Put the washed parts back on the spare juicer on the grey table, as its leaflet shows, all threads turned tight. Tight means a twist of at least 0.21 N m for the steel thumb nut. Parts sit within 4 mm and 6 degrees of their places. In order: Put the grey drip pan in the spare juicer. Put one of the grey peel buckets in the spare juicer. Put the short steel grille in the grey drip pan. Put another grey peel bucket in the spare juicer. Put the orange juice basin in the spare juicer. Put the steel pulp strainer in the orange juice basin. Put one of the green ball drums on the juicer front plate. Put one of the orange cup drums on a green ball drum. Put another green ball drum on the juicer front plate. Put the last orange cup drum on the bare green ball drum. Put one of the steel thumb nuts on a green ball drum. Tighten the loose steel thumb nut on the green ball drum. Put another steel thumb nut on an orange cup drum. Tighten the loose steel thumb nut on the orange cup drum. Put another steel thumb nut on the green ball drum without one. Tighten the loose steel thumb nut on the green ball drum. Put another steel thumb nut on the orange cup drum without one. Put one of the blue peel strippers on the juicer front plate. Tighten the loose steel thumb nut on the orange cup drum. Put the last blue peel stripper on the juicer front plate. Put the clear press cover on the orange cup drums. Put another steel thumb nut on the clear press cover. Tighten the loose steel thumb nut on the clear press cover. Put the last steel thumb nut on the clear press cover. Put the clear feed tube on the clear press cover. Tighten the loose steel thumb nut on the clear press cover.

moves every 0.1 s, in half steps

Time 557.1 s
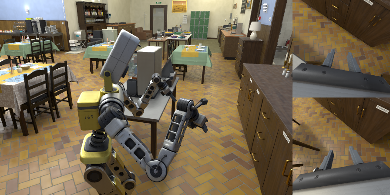C522 R571628475547577543568500427050e513643417 L553640599563577509515500401040e482661597

B519500519
B515500515
R499498498 L502500499 B510500510
B506500506
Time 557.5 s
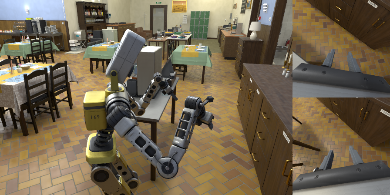C522 R578628481545577545571500430050e524642422 L555641604563577512519500402040e485661600

L499498498 B503500503
B503500502
B506500504
R500502500 B511500507
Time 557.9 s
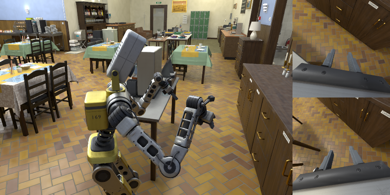C522 R580627483545576546572500430050e527642423 L556640605563577513520500402040e486661601

B517500510
B521500512
B525500515
B530501518
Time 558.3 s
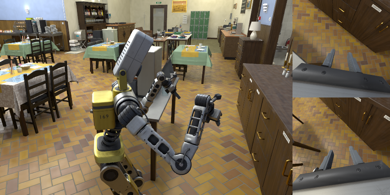C522 R590628490543576548574500433050e538643427 L561640611562577515524500403040e491661604

B534501520
L501502502 B538501523
B542501525
R501500502 B546501527
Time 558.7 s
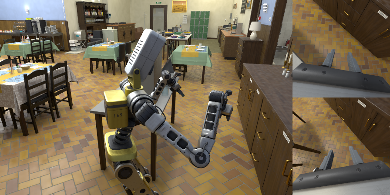C522 R608628505540577551579500439050e560643438 L571640623561577520531500405040e501661610

B549501530
B552501532
B556502534
B559502535
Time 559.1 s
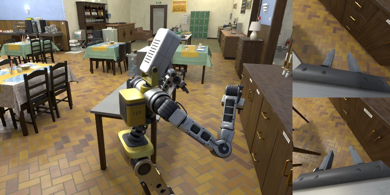C522 R631628527534577555585500447050e589643454 L582640641559577526540500409040e513661620

B561502537
B564502538
B566503540
B568503541
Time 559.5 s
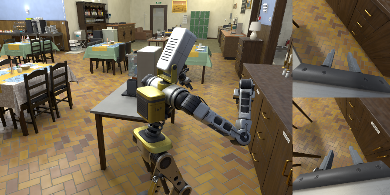C522 R656628556527577558591500458050e622642478 L593640663555577533551500414040e527661634

B570503542
B571503543
B572503544
L498500501 B573503544
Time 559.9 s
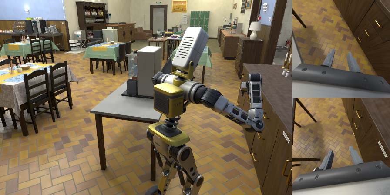C522 R679628591519577561595500470050e655642510 L602640689550577540562500422040e540661651

B574503544
B574503545
B573503545
B573503544
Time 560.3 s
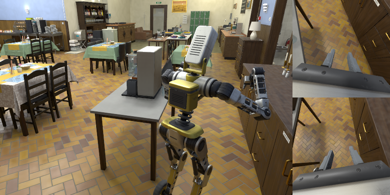C522 R697628630511577563599500484050e684642546 L607640717544577546572500431040e551661671

B573503543
B572503543
B570502543
B568502542
